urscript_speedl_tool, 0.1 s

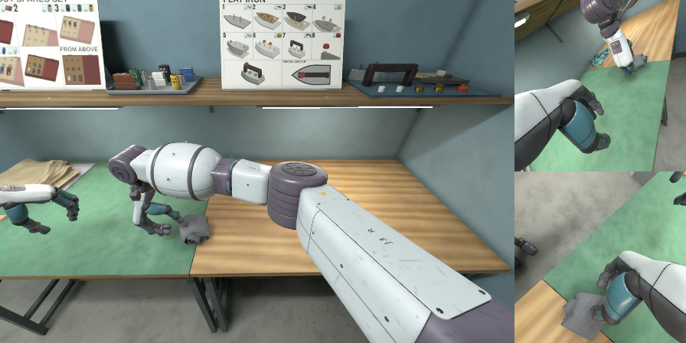R -294 548 421, 59 79 13, -78 61 -17, 44, tips 21 26 153, 30 90 155, 6 91 155. L -608 476 377, 2 100 2, -65 3 -76, 44, tips 21 -26 153, 30 -91 155, 6 -90 155. Base. Head 0 37. Camera 1403, 0 60 80, 100 0 0

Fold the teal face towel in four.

speedl(in_tool([-0.007, -0.031, -0.065, -0.51, 0.03, 0.03]), a=5) # right
rq_move(159) # right
set_thumb([0.000, 0.000, 0.000]) # right
set_index([0.000, 0.000, 0.000]) # right
set_middle([0.000, 0.000, 0.000]) # right
speedl(in_tool([0.000, 0.000, 0.000, 0.00, 0.00, 0.00]), a=5) # left
rq_move(159) # left
set_thumb([0.000, 0.000, 0.000]) # left
set_index([0.000, 0.000, 0.000]) # left
set_middle([0.000, 0.000, 0.000]) # left
set_base([0.000, 0.000, 0.00])
set_head([0.00, 0.00])
